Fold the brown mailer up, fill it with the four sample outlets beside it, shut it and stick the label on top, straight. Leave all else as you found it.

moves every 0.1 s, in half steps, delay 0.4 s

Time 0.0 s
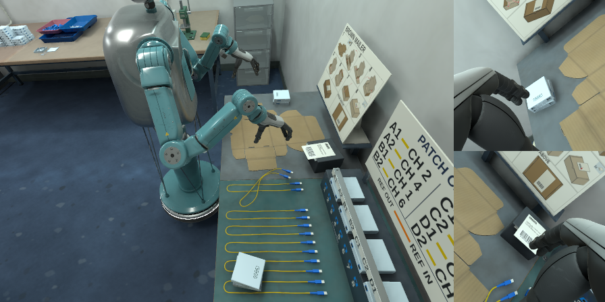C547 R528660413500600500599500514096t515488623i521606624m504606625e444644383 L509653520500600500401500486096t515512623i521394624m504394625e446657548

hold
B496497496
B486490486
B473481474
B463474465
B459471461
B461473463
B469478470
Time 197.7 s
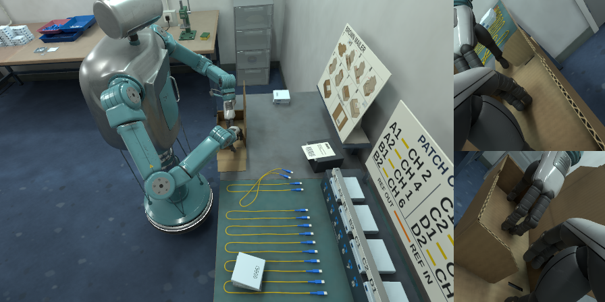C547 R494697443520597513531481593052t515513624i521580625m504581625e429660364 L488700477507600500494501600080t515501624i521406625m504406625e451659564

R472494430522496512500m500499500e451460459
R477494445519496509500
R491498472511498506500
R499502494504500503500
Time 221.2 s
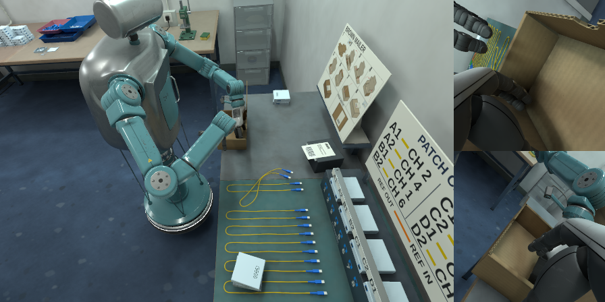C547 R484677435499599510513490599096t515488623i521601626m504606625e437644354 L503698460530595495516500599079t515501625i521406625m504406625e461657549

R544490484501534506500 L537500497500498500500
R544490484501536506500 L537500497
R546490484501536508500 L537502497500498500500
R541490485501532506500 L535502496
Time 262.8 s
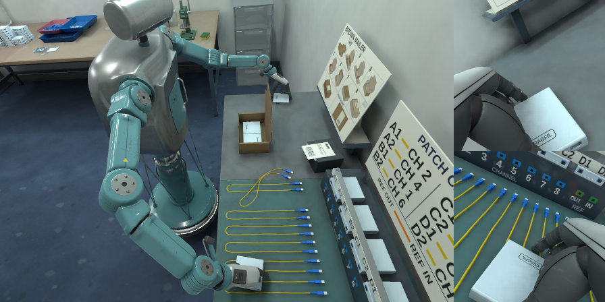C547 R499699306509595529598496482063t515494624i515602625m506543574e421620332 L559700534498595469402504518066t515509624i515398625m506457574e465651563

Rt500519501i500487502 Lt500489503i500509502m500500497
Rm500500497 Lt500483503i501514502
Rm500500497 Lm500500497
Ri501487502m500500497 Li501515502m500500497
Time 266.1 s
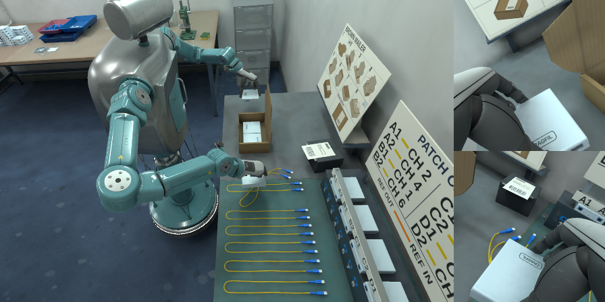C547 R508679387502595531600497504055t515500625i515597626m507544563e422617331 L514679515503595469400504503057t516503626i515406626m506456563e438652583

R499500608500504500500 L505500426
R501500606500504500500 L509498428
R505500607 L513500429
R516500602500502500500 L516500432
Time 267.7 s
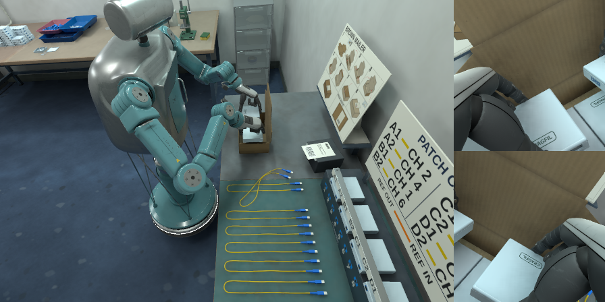C547 R512680443504595531600496498055t515501625i515597626m507544563e455654364 L513680479503595469400503502058t515503626i515406626m506455563e454667552

R498544502 L498544498
R500526498 L500526500
L500510500
R500502500
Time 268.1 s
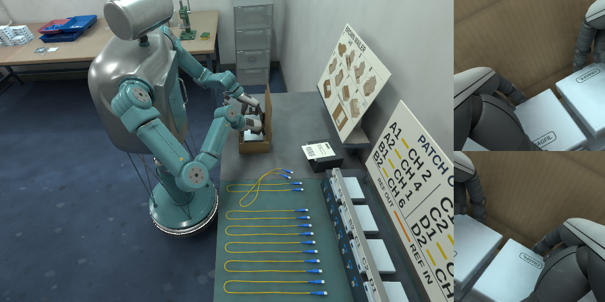C547 R513689449503595531600497499055t515501625i515597626m507544563e456657368 L514689473503595469400503501058t515503626i515406626m506455563e453669548

hold
Lt501488502i501515502
hold
Rt501512501i500490502 Lt501491501i501511501
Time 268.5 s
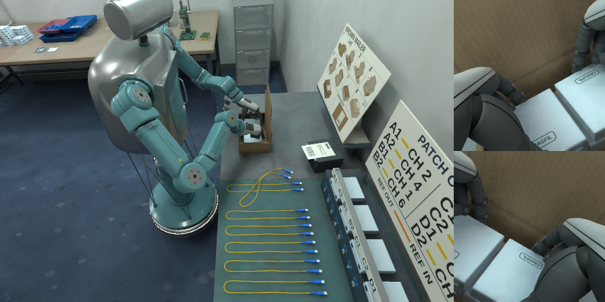C547 R513693449504595531600496499055t515501625i515597626m507544563e454658368 L514694473503595469400504501058t515503626i515406626m506455563e450671548

Rt500504501i500497501 Lt500497500i500504500
Rt500499500i500501500 Lt499500500i499499500
Rt500499500 Lt499501500i499498500
Rt500498500i500501500
Rt500498500i500501500 Lt500499500
hold
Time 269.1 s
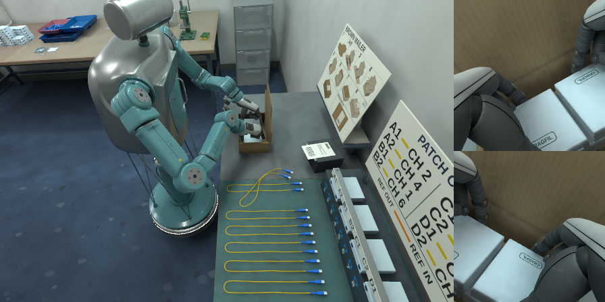C547 R513693449504595531600496499057t515500625i515599626m507544563e454658369 L514694473503595469400504501058t515504625i515406626m506455563e450671548

Ri500501500
R500498500t500496500m500499503 L500498500i500502500
R500484500m500500506 L500484500
R502466500m500500506 L500466502t500499500e518490503
R502454498m500500506 L499454504
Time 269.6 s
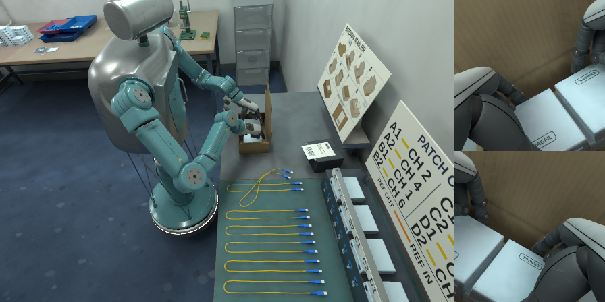C547 R513693449504595531600496499060t515497625i515600626m507544563e454658369 L514694473503595469400504501061t514505625i515403626m506455563e450671548

R499448496m500499504 L497450506
R489446484m500499504 L489446516t501498501
R482448474m500500503 L483446525
R485466481 L486466520i501501500
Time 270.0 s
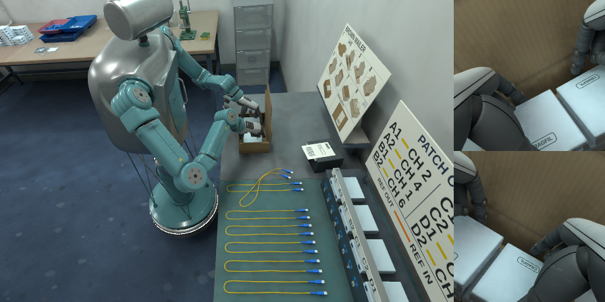C547 R513689449504595531600496499064t515493625i515600626m507544569e456657368 L513689473503595469400504501060t515505625i515404626m506455563e453669549

L495488507t500498500i501501501
Lt500498500
hold
hold
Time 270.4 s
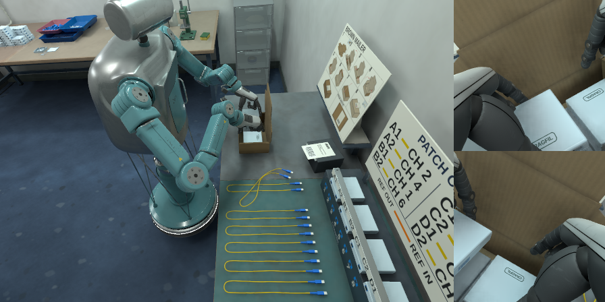C547 R511679446504595531600496499063t515493625i515600626m507543573e456654366 L511679476503595469400504501060t515505625i515404626m506455563e454668550

Lt499498500
Lt499500500i499501500
Lt500501500i500499500m500502504
Lt500503500i502496499m499502523
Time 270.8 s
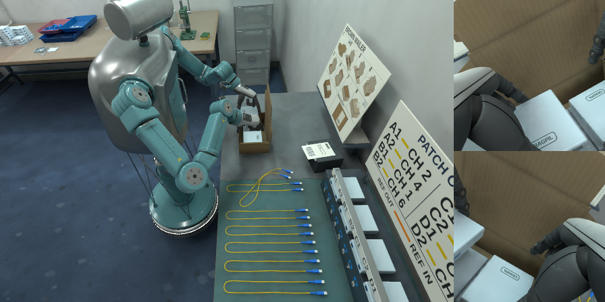C547 R510677445504595531600496499064t515493625i515600626m507544574e456653365 L511678477503595469400503501060t515504625i516403626m506455563e455667551

Lt501505499i504493499m498485550
Lt500506498i505492498m498453556
Lt500505498m499444539
Lm500457514
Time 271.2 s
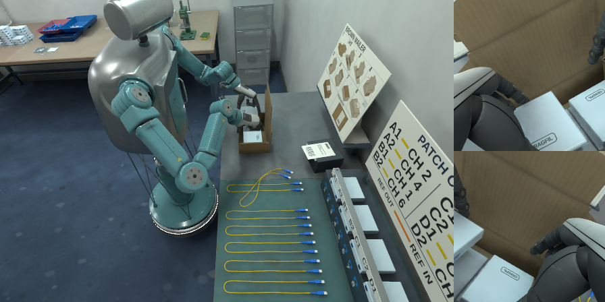C547 R510677445504595531600496499064t515493625i515600626m507544574e456653365 L511678477503595469400503501060t515505625i515403626m506456565e455667551

Lt500502500i501499500m500478501
Lm500487500
hold
hold
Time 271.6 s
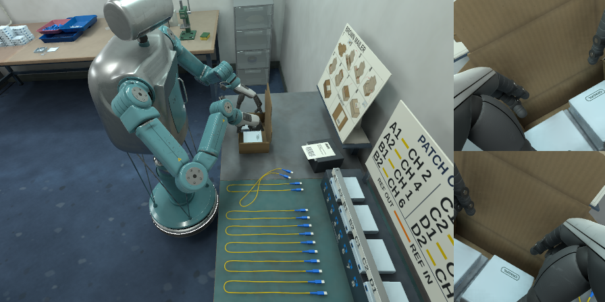C547 R510677445504595531600496499064t515493625i515600626m507544574e456653365 L511678477503595469400503501092t515511623i520395624m504412625e455667551

hold
Rm500500502
Rt500498499i502503499m499501515
Rt500497499i504505499m498519539
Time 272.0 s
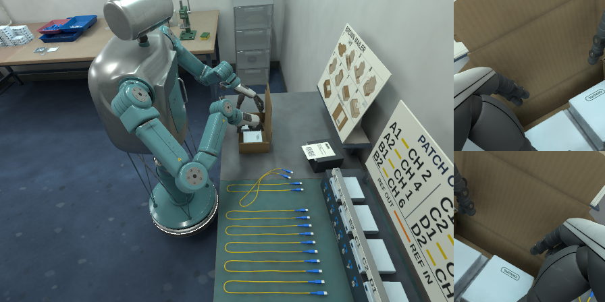C547 R510677445504595531600496499064t515493625i515600626m507544574e456653365 L511678477503595469400503501096t515512623i521395624m504394625e455667551

Rt500495498i506506498m498549547
Rt500496499m499559534
Rm500539515
Rm500520501
Rm500509500
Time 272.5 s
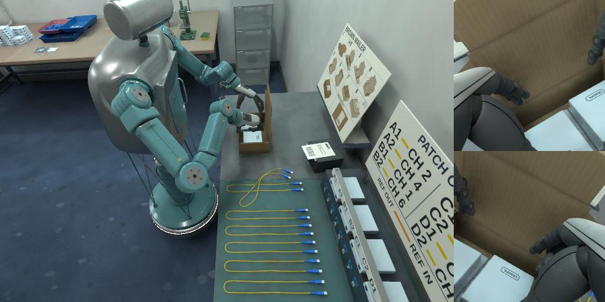C547 R510677445504595531600496499069t515491624i518601626m505550602e456653365 L511678477503595469400503501096t515512623i521395624m504394625e455667551

Rt500501500i500502499m500501499 Lt500495502i500501501m500501500
Rt500506502i500496500m500492500 L500500500504500501500t500489502i500507501m500506500
Rt500512502i500491500m500489500 L500502498508500501500t500484501i500511501m500512500
Rt500515501m500488500 L501506496510500502500t500488500i500513500m500512500
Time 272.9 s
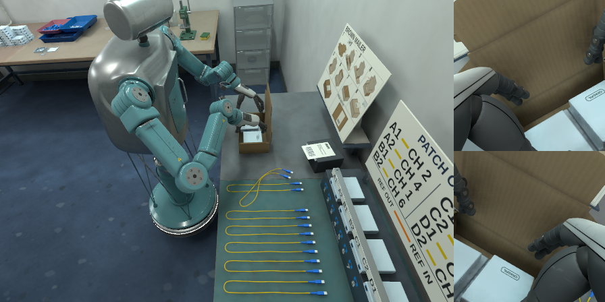C547 R510677445504595531600496499096t515488623i521602626m504601626e456653365 L511678477503595469400503501096t515512623i521395624m504394625e455667551

Rm500489500 L501506494510500502500i500511500m500512500
Rt500508500i500495499m500488500 L499506496510500502500i500511500m500512500
Rt500510500i500491500m500488500 L499506496510500500500t500499498i500512500m500512500
Rt500511500i500490500m500489500 L501506496510500500500t500493500i500511500m500512500
